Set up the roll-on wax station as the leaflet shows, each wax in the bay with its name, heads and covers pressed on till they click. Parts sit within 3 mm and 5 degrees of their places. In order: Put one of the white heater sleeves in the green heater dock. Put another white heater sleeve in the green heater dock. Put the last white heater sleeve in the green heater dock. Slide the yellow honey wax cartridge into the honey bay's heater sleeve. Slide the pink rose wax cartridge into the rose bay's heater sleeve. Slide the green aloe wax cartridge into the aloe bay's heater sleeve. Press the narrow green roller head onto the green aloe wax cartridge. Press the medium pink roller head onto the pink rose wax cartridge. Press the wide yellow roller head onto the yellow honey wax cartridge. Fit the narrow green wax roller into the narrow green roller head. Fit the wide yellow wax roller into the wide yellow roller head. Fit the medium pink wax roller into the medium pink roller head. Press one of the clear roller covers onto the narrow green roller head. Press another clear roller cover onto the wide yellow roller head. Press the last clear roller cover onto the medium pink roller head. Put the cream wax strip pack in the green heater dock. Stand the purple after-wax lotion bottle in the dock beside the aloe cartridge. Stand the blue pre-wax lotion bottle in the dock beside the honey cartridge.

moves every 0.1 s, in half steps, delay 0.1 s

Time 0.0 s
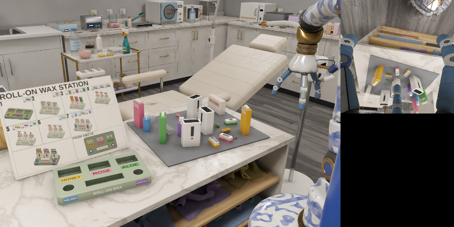C523 R607586491500600501404500471142t500418647i571541647m429541647e596507412

hold
R500494500
R500482500e500482500
R500466500e500464500
R500452500e500454500
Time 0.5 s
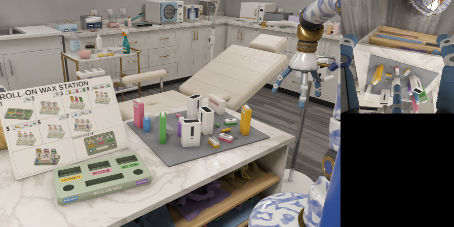C523 R607582491500600501404500471142t500418647i571541647m429541647e596504412

R500446500e501456498
R500450500e501458498
R500456500e500458500
R500460500e500458500
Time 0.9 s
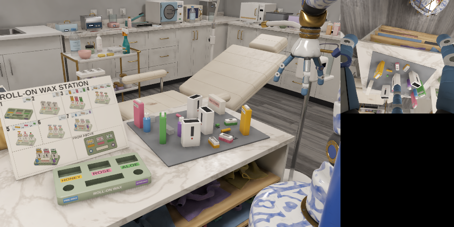C523 R607572491500600501404500471142t500418647i571541647m429541647e596497412

R500460500e500458500
R500468500e499458502
R500482500e499472502
hold
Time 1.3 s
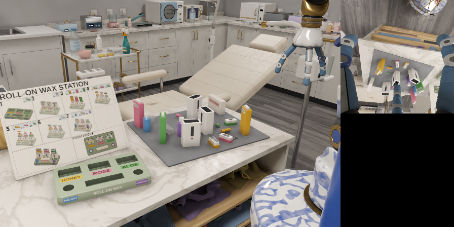C523 R607565491500600501404500471142t500418647i571541647m429541647e596486412

hold
hold
B503501503
R500500500 B509502509
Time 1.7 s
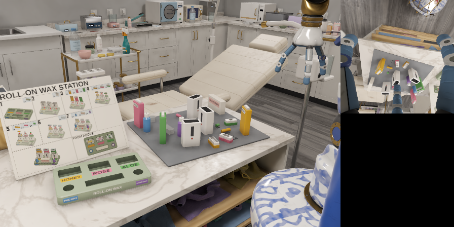C523 R607565491500600501404500471142t500418647i571541647m429541647e596487412

B517503517
B525504525
B532506532
B537508537
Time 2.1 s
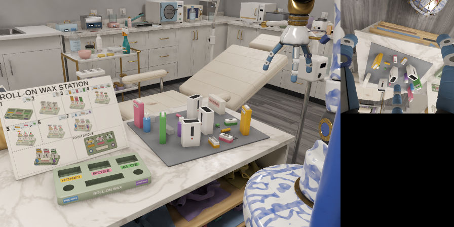C523 R597565499500600501406500465142t500418647i571541647m429541647e591487418

B541509541
B543509543
B544509543
B543509543
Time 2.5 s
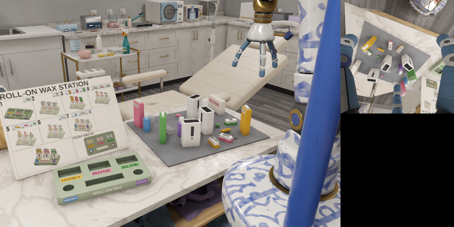C523 R569565514500600501412500453142t500418647i571541647m429541647e574487434

B541509541
B537508537
B532507532
B526505526
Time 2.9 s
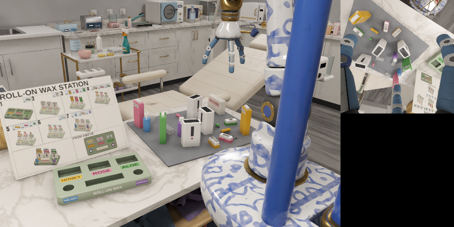C523 R546565524500600501418500443142t500418647i571541647m429541647e559487445

B518503518
B510502509
hold
hold
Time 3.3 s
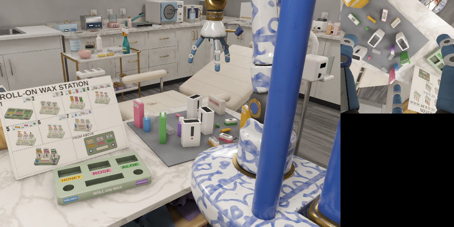C523 R538565526500600501420500441142t500418647i571541647m429541647e554487448

hold
hold
hold
hold
R491518500500508500500t500505500i495497500m505497500
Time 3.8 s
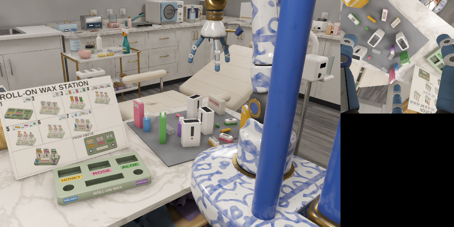C523 R538565526500600501419500441142t500418647i571541647m429541647e554487448

R482540501500518500500t500511500i491495500m509495500
R474562499500526500500t500512500i490494500m510494500
R470572500500532500500t500510500i491495500m509495500
R465580500500534500500t500507500i491495500m509495500
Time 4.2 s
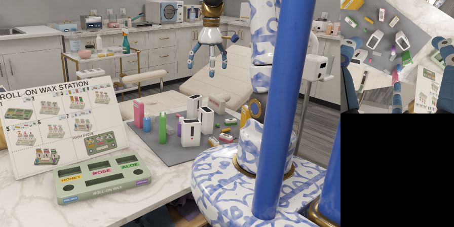C523 R535573526500600501413500450128t500428647i562536647m438536647e552487450

R465586500500536500500t500505500i491495500m509495500
R467586501500534500500t500505500i491495500m509495500
R471584500500530500500t500506500i491495500m509495500
R481572498500520500500t500507500i491494500m509494500
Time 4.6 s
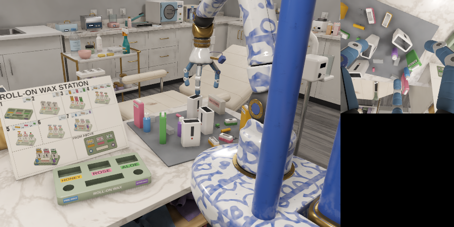C523 R528590527500600500404500474106t500436647i552530647m448530647e547491457

R489554500502510501500t500508500i490494500m510494500
R496528498502504501500t500508500i490494500m510494500
R498508499t500508500i496498500m504498500
Rt500508500i496498500m504498500
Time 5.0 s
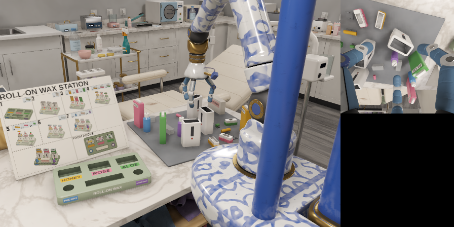C523 R525602527500600500401500484080t500447647i539523647m461523647e543494462

Rt500508500
Rt500502500i494497499m506497499
Rt500513498i481489495m519489495
R500508500t500502499i499499499m501499499
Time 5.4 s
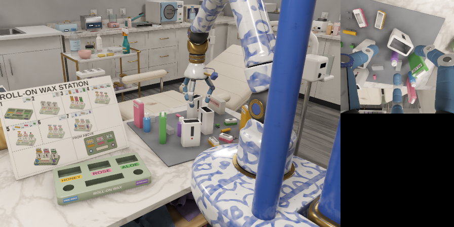C523 R525602527500600500401500484071t500454647i537521647m463521647e543494462

R502526501t500502500i505503501m495503501
R502546501
R501560498i505503501m495503501
R501560498
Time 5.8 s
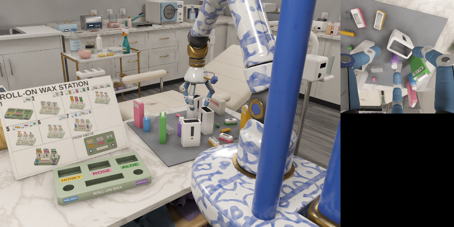C523 R525609527500600500401500483067t500458647i536521647m464521647e541497466

R500548500
R500530500
hold
R501502498
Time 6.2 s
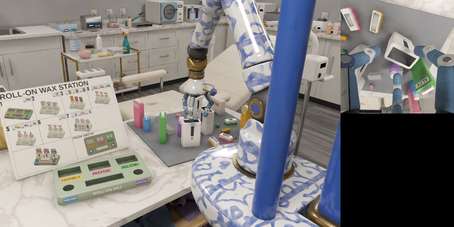C523 R525618527500600500401500484068t500458647i536521647m464521647e540500470

hold
hold
R499514502t500505500i496497500m504497500
R499530502
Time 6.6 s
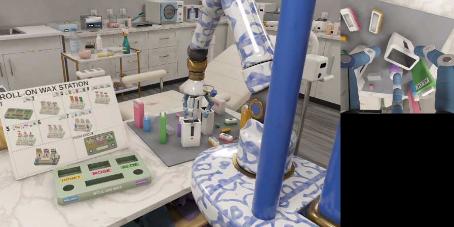C523 R525618527500600500401500484068t500458647i536521647m464521647e540500470

R499536502t500505500i495497500m505497500
R500530500t500505500i495498500m505498500
R502516501t500505500i495498500m505498500
R502506501t500506500i495497500m505497500
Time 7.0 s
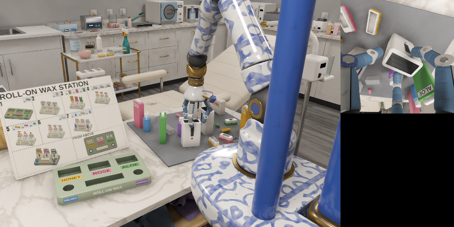C523 R525625527500600500401500484057t500464647i532518647m468518647e538503473

R500500500t500506500i495497500m505497500
Rt500506500i499499500m502499500
Rt500503500m500500499
Rt500506498i491495497m509495497
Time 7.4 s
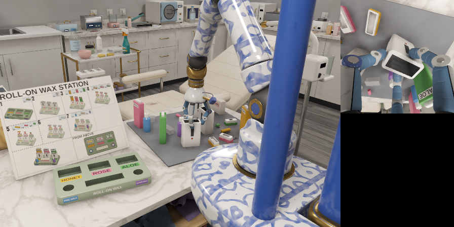C523 R525625527500600500401500484047t500470647i528516647m472516647e538503474

Rt500511496i483491494m517490494
R500498500t500515494i478488491m522488491
R500486500i479489491
R500474500
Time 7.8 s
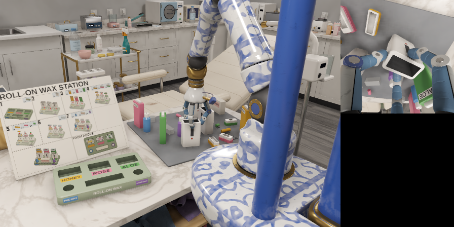C523 R525625527500600500401500484043t500472646i527515647m473515646e538503473

R500462500
R500460500
R500472500
hold
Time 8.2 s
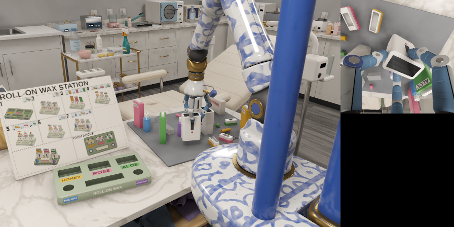C523 R525618527500600500401500484043t500472646i527515647m473515646e540500470

R500498500
hold
R497498497
R481496483
R463494464500498500500i479490491m521491492
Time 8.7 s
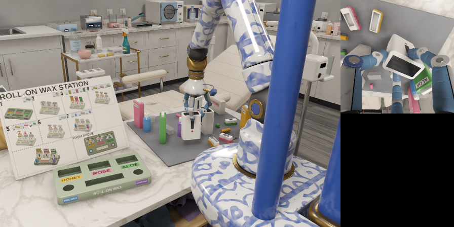C523 R525617527500600500401500484043t500472646i527515647m473515646e540499469

R444492445500494500500e477486464
R430490432500494500500
R423490427499494502500
R424490425497494501500
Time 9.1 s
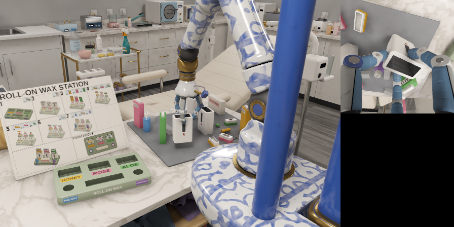C523 R514616516500600501402500481043t500473646i527515647m473515646e536497462

R424490425498494499500
R423488427500494500500
R420488430499494502500i478491491
R416490432497492501500
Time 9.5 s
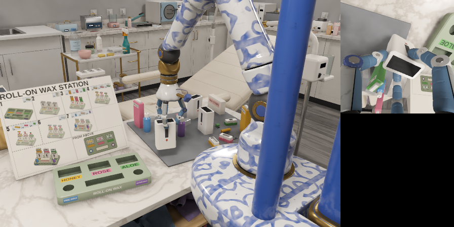C523 R497614501500600500403500477043t500473646i527515647m473515646e532494454

R415492441498492499500
R410490445500494500500
R407490448499494502500
R405490454499494502500
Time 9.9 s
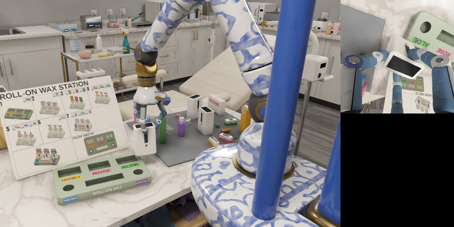C523 R476612486500600500404500471043t500473646i526515647m473515647e523496448

R401492461499494502500e450526485
R397492466499494502500m522491491
R396490467499494502500
R399490471499494502500
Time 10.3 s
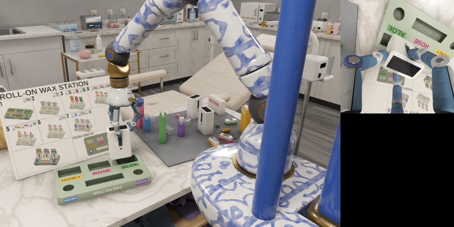C523 R455610478500600499406500467043t500473646i526515647m473515647e512503446

R399492471499494502500
R397496470501494503500
R399500471501494503500
R407508474499494502500
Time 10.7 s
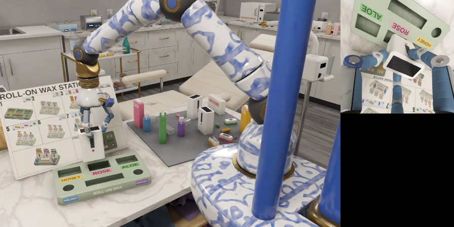C523 R433609472500600499407500463043t500473646i526515647m473515647e500514445

R430520480
R459528489501498503500
R482520496
hold
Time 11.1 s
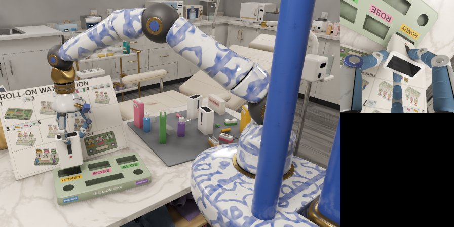C523 R421612468500600499408500461043t500473646i526515647m473515647e493523444

hold
Rt500512495i478491490m523492491
hold
hold
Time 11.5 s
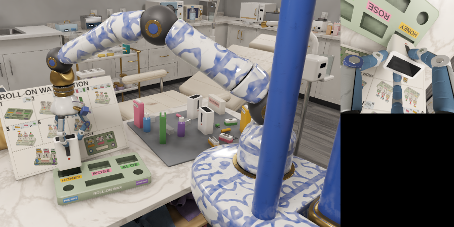C523 R420613468500600499408499461043t500473646i526516647m473516647e493523445

R500512496499500502500
R500524491500500504500
R501528494
R501522498
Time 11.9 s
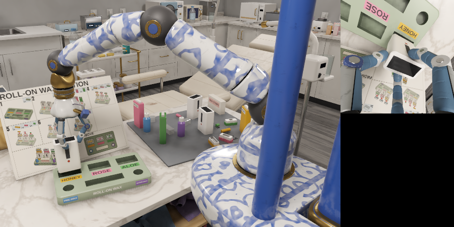C523 R420616467498600499408498461043t500474646i527516647m474516647e493524444

R500520500t500511496i477492491
R500522500
R502522501
R502522501
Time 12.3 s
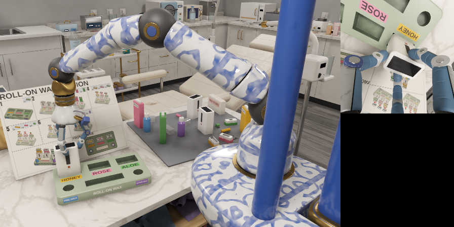C523 R420621467498600499408498461043t500474646i527516647m474516647e492525445

R500512500
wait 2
R500502500t500508497i483494494m517494494
Rt500503499i494498498m506498498
Rt500499500i501500500m499500500
Rt500499500i501501500m499501500
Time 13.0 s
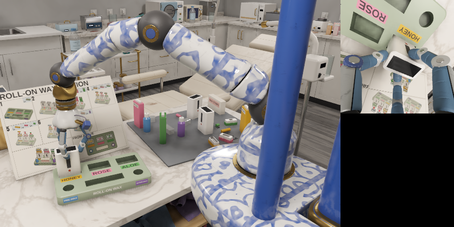C523 R420624467498600499408497461045t500472646i528516647m472516647e491526445

Rt500498500i501501500m499501500
Rt500498500i501501500m499502500
Rt500493500i504503500m496503500
Rt500488501i509506500m491506500
Ri507504500m493504500
Rt500493500m496502500
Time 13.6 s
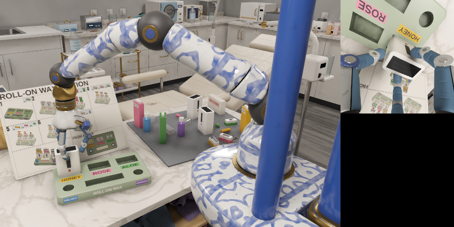C523 R420624467498600499408498461062t500462647i534520647m466520647e491527445

hold
Rt500499500
R500496500
R504474502
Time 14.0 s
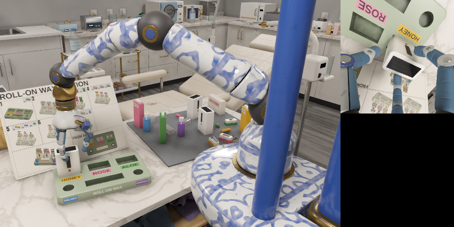C523 R420624467498600499408498461068t500458646i536521647m464521647e491527445

R513448506500502500500
R538436517500512500500
R564440528498522499500
R585458540498528499500
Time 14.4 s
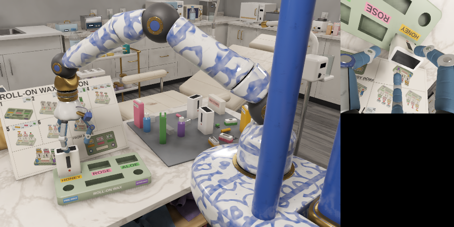C523 R423616469497600500407497464068t500458647i536521647m464521647e495520445

R596476545501530498500e553440499
R599492544501532498500e549450498
R601498544499534497500
R602500547499534497500
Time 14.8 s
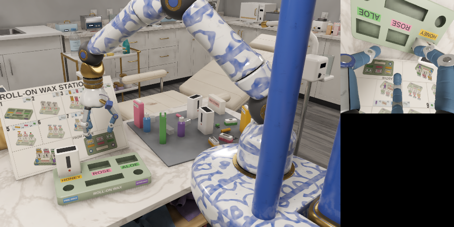C523 R445610478497600500401497488068t500458647i536521647m464521647e510505445

R602500547499532497500
R601500544499532497500
R600502546501532498500
R598502550501532498500
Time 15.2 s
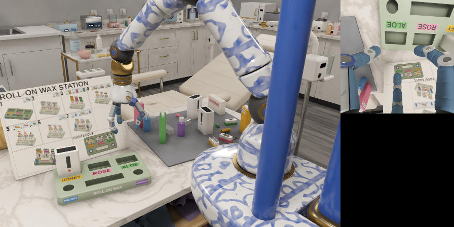C523 R464610487497600500400497509068t500458647i536521647m464521647e517499447

R597502554499534497500
R593502556499534497500
R589500561501534498500
R587500565501532498500
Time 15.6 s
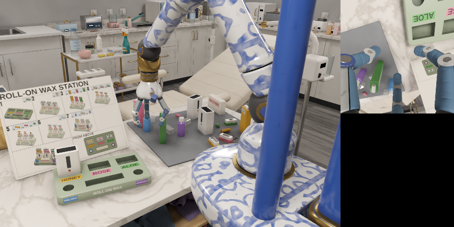C523 R487611499498600500406498535068t500458647i536521647m464521647e527495451

R585502570499534497500
R581502575499534497500e506510531
R577502578501532498500
R575502579501532498500
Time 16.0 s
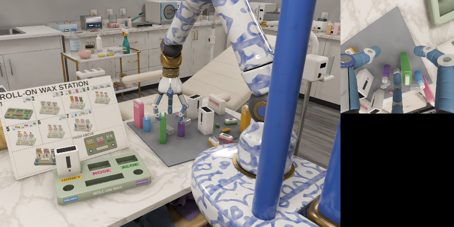C523 R504611514499600500418499557068t500458647i536521647m464521647e530497458

R574502581501534498500
R574502581501532498500
R576502581500532500500
R576502581500532500500
